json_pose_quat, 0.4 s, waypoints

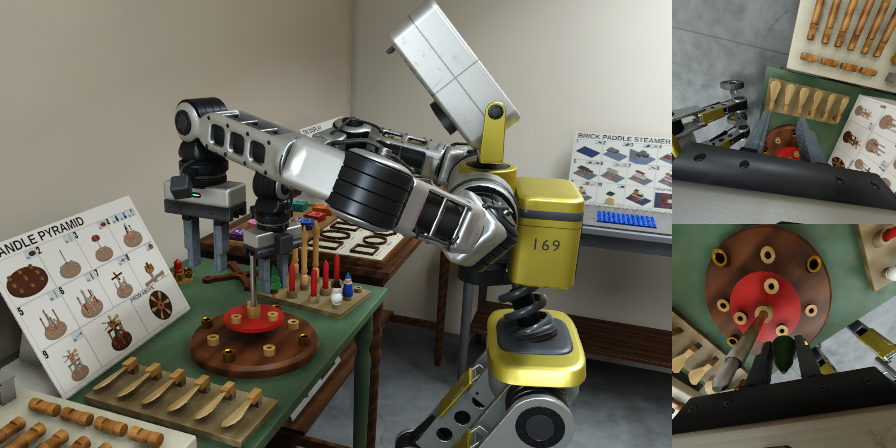R 442 26 146, -1 0 -100, -58 -82 0, 30. L 445 341 309, 0 0 -100, 98 -18 0, 36. Base. Camera 78 1178 642, 19 -94 -29, -98 -21 2
{"right": {"position": [0.442, 0.026, 0.146], "rotation": [0.000, -0.953, 0.303, 0.004], "gripper": 0.030}, "left": {"position": [0.445, 0.341, 0.309], "rotation": [0.001, 0.770, 0.638, 0.002], "gripper": 0.036}, "base": [0.000, 0.000, 0.000]}

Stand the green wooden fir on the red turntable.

{"right": {"position": [0.443, 0.029, 0.123], "rotation": [0.004, -0.954, 0.299, 0.002], "gripper": 0.020}, "left": {"position": [0.445, 0.340, 0.309]}}
